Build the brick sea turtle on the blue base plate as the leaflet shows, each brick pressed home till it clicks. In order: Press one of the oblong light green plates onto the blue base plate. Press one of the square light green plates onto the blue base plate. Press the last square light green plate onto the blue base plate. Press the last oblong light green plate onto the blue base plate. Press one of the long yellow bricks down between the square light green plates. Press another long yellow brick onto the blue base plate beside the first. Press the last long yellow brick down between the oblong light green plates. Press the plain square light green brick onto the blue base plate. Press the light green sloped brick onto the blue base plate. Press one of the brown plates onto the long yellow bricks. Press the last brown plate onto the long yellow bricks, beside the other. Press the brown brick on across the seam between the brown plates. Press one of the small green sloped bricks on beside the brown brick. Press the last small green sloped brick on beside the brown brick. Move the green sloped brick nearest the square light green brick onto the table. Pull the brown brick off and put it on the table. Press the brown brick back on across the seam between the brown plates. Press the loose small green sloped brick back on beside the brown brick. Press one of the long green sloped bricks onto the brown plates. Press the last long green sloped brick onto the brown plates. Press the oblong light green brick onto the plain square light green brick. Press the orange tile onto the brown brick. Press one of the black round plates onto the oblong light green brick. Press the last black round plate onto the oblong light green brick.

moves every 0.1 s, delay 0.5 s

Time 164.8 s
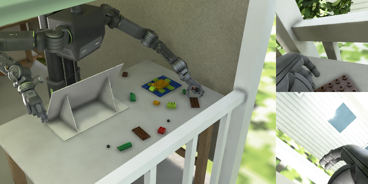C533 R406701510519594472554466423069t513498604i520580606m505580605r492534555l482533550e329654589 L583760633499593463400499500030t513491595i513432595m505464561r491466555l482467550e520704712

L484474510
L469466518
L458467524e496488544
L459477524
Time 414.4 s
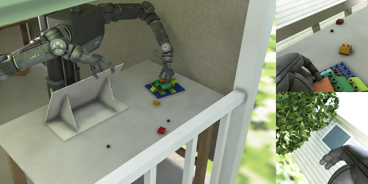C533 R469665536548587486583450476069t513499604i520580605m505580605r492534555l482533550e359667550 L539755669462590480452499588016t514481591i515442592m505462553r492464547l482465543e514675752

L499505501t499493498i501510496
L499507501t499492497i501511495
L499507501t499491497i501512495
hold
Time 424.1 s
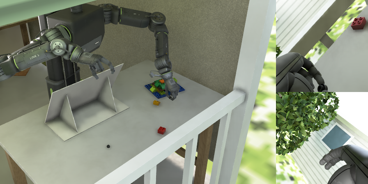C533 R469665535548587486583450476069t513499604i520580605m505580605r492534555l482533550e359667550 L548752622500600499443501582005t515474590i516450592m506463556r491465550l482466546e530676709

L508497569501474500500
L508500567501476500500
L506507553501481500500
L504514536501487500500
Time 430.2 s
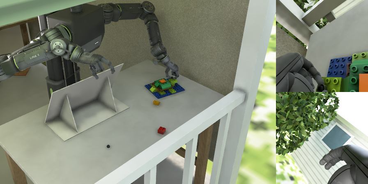C533 R469665536548587486583450476069t513499604i520580605m505580605r492534555l482533550e359667550 L555756680504600499406504534005t515474591i515451592m506463557r492465550l482466546e515674751

L499498501
hold
hold
L507490499
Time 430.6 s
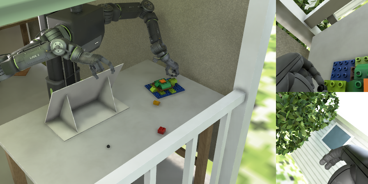C533 R469665536548587486583450476069t513499604i520580605m505580605r492534555l482533550e359667550 L555752679504600499406504534005t515474591i515451592m506463557r492465550l482466546e514673753

L515481496
L532481491500500501500
L546490487e518495476
L556501484500500501500
L557510484501500501500
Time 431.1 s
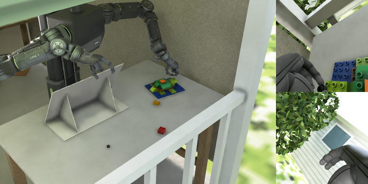C533 R469665536548587486583450476069t513499604i520580605m505580605r492534555l482533550e359667550 L556751679503600499406504534005t515474591i515451592m506463557r492465550l482466546e514673753

L548525486501500501500
L536538490i501504498
L520542495500500500500t500496499i501505497m500500499
L508537499r500500499l501500499
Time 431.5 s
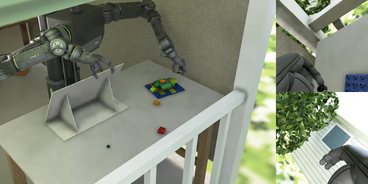C533 R469665536548587486583450476069t513499604i520580605m505580605r492534555l482533550e359667549 L570747675502600499406502534005t515474591i515451592m506463557r492465550l482466546e519671746

L501529501i501505497m500500498
L499522501t500495499r500499498l500500498
L499515501t500496499i501505498l500500499
L499511500t500497499i501503498
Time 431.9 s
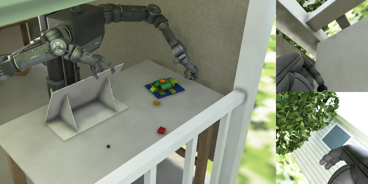C533 R469665535548587486583450476069t513499604i520580605m505580605r492534555l482533550e359667550 L585758671500600500406500534004t515474591i515451592m506463557r492465550l482466546e525676733

L499507501m500500501r500501501l500500501
L499504501m500500502r500501502
L499502501
Le502498496
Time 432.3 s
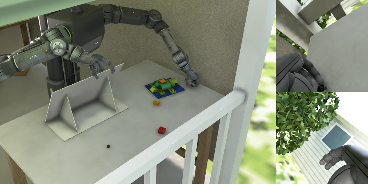C533 R469665536548587486583450476069t513499604i520580605m505580605r492534555l482533550e359667550 L585766671500600500406500534004t515474591i515451591m506463555r492465549l482466544e525681730

hold
hold
hold
Lt500498499i500503499l501500501
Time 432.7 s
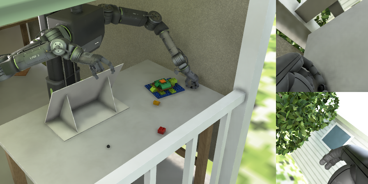C533 R469665536548587486583450476069t513499604i520580605m505580605r492534555l482533550e359667550 L585769671500600500406500534005t515475591i516451591m506463556r492465550l482466545e525683729

Lt500499500i500501500l500500501
Lt500501500i500499500l500500499
Ll500500499
L500498501t500502500i500498500
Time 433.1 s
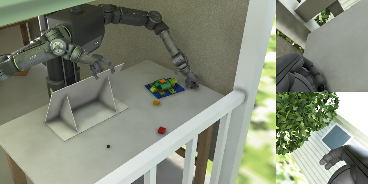C533 R469665535548587486583450476069t513499604i520580605m505580605r492534555l482533550e359667550 L585769671500600500406500534005t515475591i516451591m506463557r492465550l482466545e525682728

L500495501t500503500i500497500
L499484500500499500500t499506500i499493500m500500501r500500501l500500501
L499472500t500503500m500500503r500500502l500501502
L499458501500498500500m500500504l500501503
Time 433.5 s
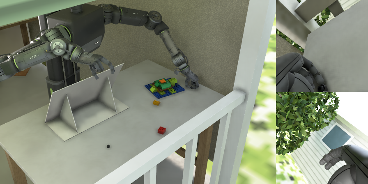C533 R469665536548587486583450476069t513499604i520580605m505580605r492534555l482533550e359667550 L585769671500600500406500534006t515476591i516450592m506463557r492465550l482466545e525682728

L499453501500497500500i499498500m500500504r500500502
L499471502500496501500r500500502l501501502
L499495502500495501500l501501502
L500516502r500500502l500500501
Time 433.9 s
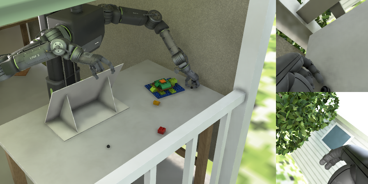C533 R469665536548587486583450476069t513499604i520580605m505580605r492534555l482533550e359667550 L585766671500600500406500534013t514480591i515445592m506463557r492465551l482466545e525681729

L500523501500498500500l500500501
L500518501m500500501
Lr500501501e502502494
hold
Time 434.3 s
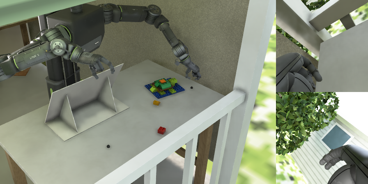C533 R469665536548587486583450476069t513499604i520580605m505580605r492534555l482533550e359667550 L585754672500600500404500529014t515480591i514442592m506463562r492465554l482467549e525675734

hold
hold
L499513501
L500525501
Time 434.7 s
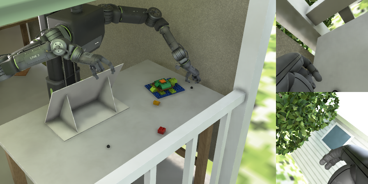C533 R469665536548587486583450476069t513499604i520580605m505580605r492534555l482533550e359667550 L585760672500600500404500527014t515480591i514442592m506463562r492466555l482467550e525678731

L499528501
L500519500
L499509500
hold
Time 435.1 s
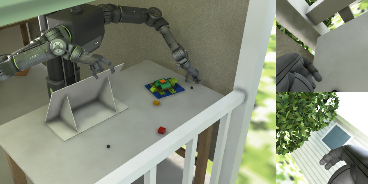C533 R469665536548587486583450476069t513499604i520580605m505580605r492534555l482533550e359667550 L585760672500600500404500528014t515480591i514442592m506463563r492466556l482467550e525677731

L499500501
hold
Lt500497499i501503500
Lt500494499i501505500
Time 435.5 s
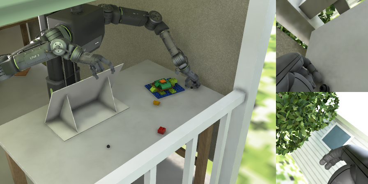C533 R469665535548587486583450476069t513499604i520580605m505580605r492534555l482533550e359667550 L586769672500600500404500528014t515480591i514442592m506463563r492466556l482467550e525682728

hold
Lt500497500i500505500
Li500505500
Lt500499500
Lt500502500i500500501
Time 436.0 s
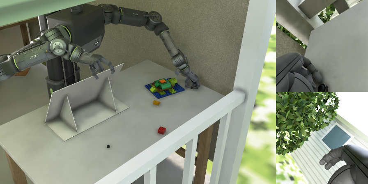C533 R469665535548587486583450476069t513499604i520580605m505580605r492534555l482533550e359667550 L586769672500600500404500528011t515478590i515444591m506463563r492466556l482467550e525683728

Lt500499499i500501499m500500499r500500499
Lt500497498i500503498m500500497r500500497l501500498
Lt500497499i501503498
Lt500497499i501504499m500500497
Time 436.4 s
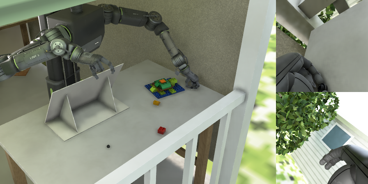C533 R469665536548587486583450476069t513499604i520580605m505580605r492534555l482533550e359667550 L586769672500600500404500528006t515475591i515449592m506463563r492466556l482467550e525683728

Lm500500497r500500498l500500498
Lt500497499r500500498
Lt500496499i500504498m500500497r500500498l500500498
L499497501r500500498l500499498
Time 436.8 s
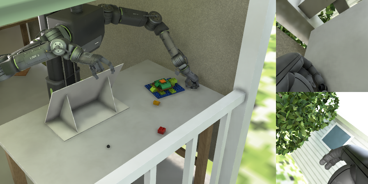C533 R469665536548587486583450476069t513499604i520580605m505580605r492534555l482533550e359667550 L586770672500600500404500528005t515474590i515450591m506463560r492466553l483467548e525683728

L499483501
L499467501i501505498m500499498r500499498
L493450502e497473522
L483443505e494471528
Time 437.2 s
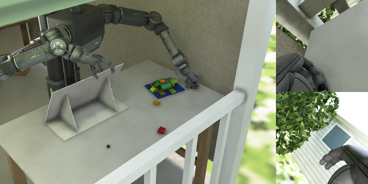C533 R469665536548587486583450476069t513499604i520580605m505580605r492534555l482533550e359667550 L585769672500600500404500528005t515474590i516450591m506463557r492467552l482467546e525683728

L464452509e487475537
L448468514r499499499l500499499e482485539
L436488517e479494538
L436502517e480498532
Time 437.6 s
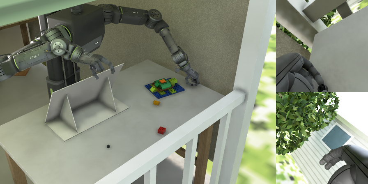C533 R469665536548587486583450476069t513499604i520580605m505580605r492534555l482533550e359667550 L585760672500600500404500527005t514474590i515450592m506462555r492466549l482466545e525678732

L449514514
L468518509
L483516505
L492510502t500497499i500503499
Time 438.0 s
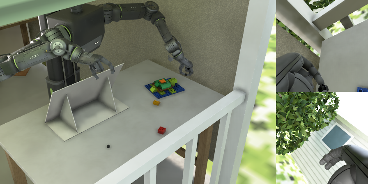C533 R469665536548587486583450476069t513499604i520580605m505580605r492534555l482533550e359667550 L573747675501600500404501527005t515474590i515451592m506462554r492465549l482466544e521671742

Li500502499m500501501r500500501l500500501
Lt501498499m500501502r500500502
Ll500501502
Lm500500502
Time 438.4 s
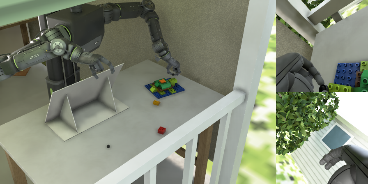C533 R469665536548587486583450476069t513499604i520580605m505580605r492534555l482533550e359667550 L556752679500600500404500527005t514474590i515451592m506462554r491465548l482465544e515672751

hold
L499501501500500499500
L498504502498500493500
L496508502497500488500
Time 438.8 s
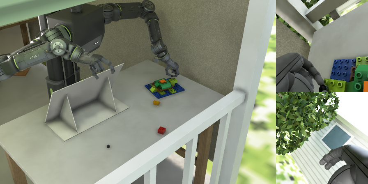C533 R469665536548587486583450476069t513499604i520580605m505580605r492534555l482533550e359667550 L555753680500600500404500527005t515475591i515451592m506463556r491465550l482466545e515673751

L496508502497500489500
L497506501
L499504500t500497499i501503499l501500500
hold
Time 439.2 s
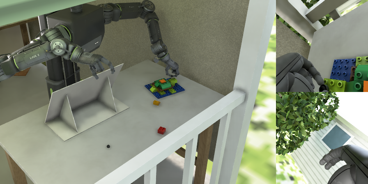C533 R469665536548587486583450476069t513499604i520580605m505580605r492534555l482533550e359667550 L555753680501600500404501527005t515475590i515451592m506463557r491465550l482466546e515673751

hold
hold
L500500501
L501500501
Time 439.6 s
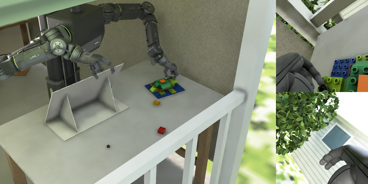C533 R469665536548587486583450476069t513499604i520580605m505580605r492534555l482533550e359667550 L555756680512599497405512527005t515475590i515451592m506463557r491465550l482466546e514675751

L501501500
L502500500500500501500
L502500500501500506500
L502500500503500511500
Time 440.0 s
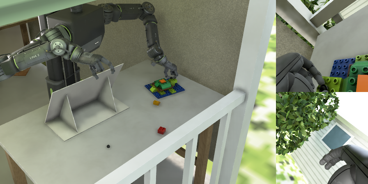C533 R469665536548587486583450476069t513499604i520580605m505580605r492534555l482533550e359667550 L555756680512599497405512527005t515475591i516451592m506463557r491465550l482466546e514676751

L502500500505500516500
L501500499505501516500
L500500499503501512500
L500500500501500505500
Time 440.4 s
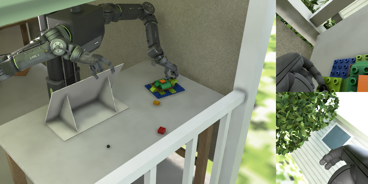C533 R469665536548587486583450476069t513499604i520580605m505580605r492534555l482533550e359667550 L555757680509600497404510527005t515475591i516451592m506463557r491465550l482466546e515675751

L499501501499500498500
L498501501498500493500
L498503502497500490500
L498504501497500490500
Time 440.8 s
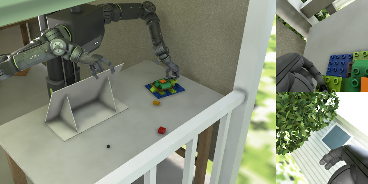C533 R469665536548587486583450476069t513499604i520580605m505580605r492534555l482533550e359667550 L556757679492600503404491528005t515475591i516451592m506463557r491465550l482466546e517674748

L498505501498500493500t500496499i500503499
L498505501499500496500
L499505501t500496499i500505498m500500499r500500499l500500499
Lt500496499m500500498l500499499
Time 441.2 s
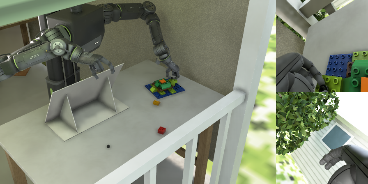C533 R469665536548587486583450476069t513499604i520580605m505580605r492534555l482533550e359667550 L556757679497600501404497528005t515475591i516451592m506463557r491465550l482466546e516674749

Lr500500498
Lm500500498l500499499
hold
Lt501497500i501504498
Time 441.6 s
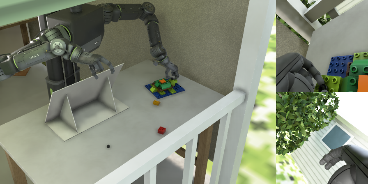C533 R469665535548587486583450476069t513499604i520580605m505580605r492534555l482533550e359667549 L555758679503600499404504528005t515474590i515450592m506463557r491465550l482466546e516675750

L500501501t500499500i500501500m500500501
L500499501t500501500i500499500l500500501
Lt500502500i500498500r500500501e502497498
L499498500t500503500i500497500
L499498500t499503500i499497500
L499496500t499503500i499496500
L499490501t500501501i500496500m500500503r500500502l500500501
